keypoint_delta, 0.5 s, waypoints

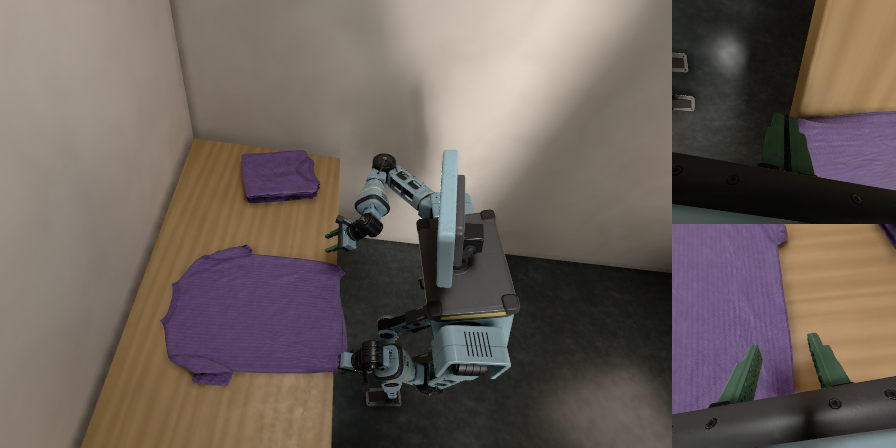R 171 1260 841, -62 78 7, -3 -11 99, 50. L 247 1410 400, -31 95 0, -95 -30 7, 3. Base. Camera 1436, 13 80 59, 99 -16 0

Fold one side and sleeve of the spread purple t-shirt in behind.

R500500500 L500500500504501500496499500 B500500500
